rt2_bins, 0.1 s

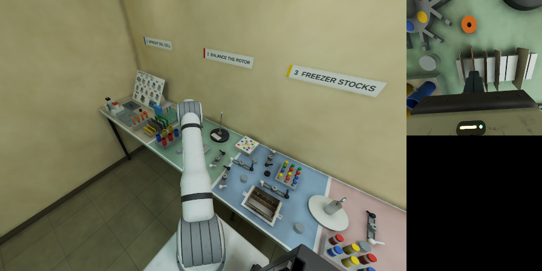R 565 -472 823, 0 0 -100, -100 -3 0, 1. Base. Camera -22 86 1581, 48 -57 -67, -76 -64 0

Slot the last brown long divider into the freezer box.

0 128 128 132 128 128 128 254 128 128 128
